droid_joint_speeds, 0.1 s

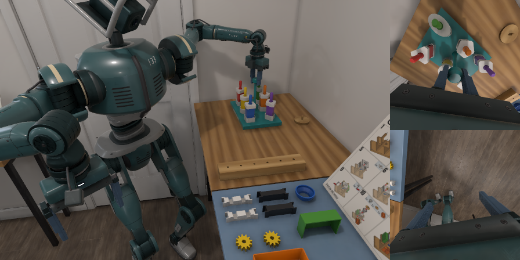R joints 94 65 -82 112 -84 100 -133, 412 -298 244, 0 0 -100, 0 -100 0, 110. L joints 79 134 -86 108 -84 84 -124, 110 615 185, 0 0 -100, 99 -12 0, 31. Torso joints 406. Base. Camera 838 -333 660, -68 51 -53, 64 77 -7

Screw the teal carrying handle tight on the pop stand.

[0.00, -0.01, 0.00, -0.01, 0.00, 0.01, 0.00, 0.00, 0.15, 0.01, -0.02, 0.01, -0.07, 0.08, -2.04, 1.00, -0.003, 0.000, 0.000, 0.00]
